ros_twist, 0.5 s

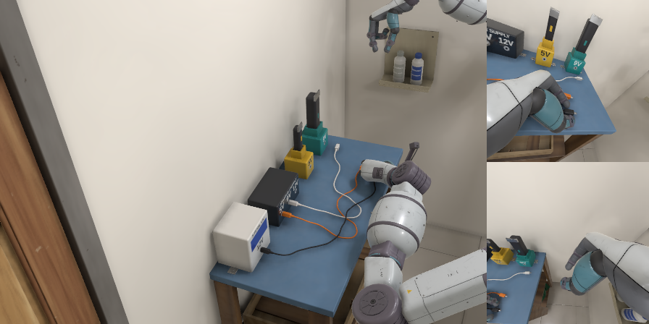R 620 -558 296, 1 42 -91, 92 -37 -16, 10, tips 22 37 153, 23 79 155, 9 55 92. L 577 -243 18, -6 -78 -62, -100 3 6, 11, tips 21 -37 153, 23 -82 156, 8 -55 93. Base. Camera 461 1275 1233, 29 -74 -61, -95 -29 -10

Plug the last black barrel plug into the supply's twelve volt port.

right_twist: {linear: {x: 0.000, y: 0.000, z: 0.000}, angular: {x: 0.00, y: 0.00, z: 0.00}}
right_gripper: {position: 0.010}
right_thumb: {thumb_x: 0.000, thumb_y: 0.000, thumb_z: 0.000}
right_index: {index_x: 0.000, index_y: 0.000, index_z: 0.000}
right_middle: {middle_x: 0.000, middle_y: 0.000, middle_z: 0.000}
left_twist: {linear: {x: 0.000, y: 0.000, z: -0.004}, angular: {x: 0.00, y: 0.00, z: 0.00}}
left_gripper: {position: 0.001}
left_thumb: {thumb_x: 0.001, thumb_y: -0.012, thumb_z: 0.000}
left_index: {index_x: 0.006, index_y: 0.019, index_z: -0.002}
left_middle: {middle_x: 0.000, middle_y: 0.000, middle_z: 0.000}
cmd_vel: {linear: {x: 0.000, y: 0.000}, angular: {z: 0.000}}
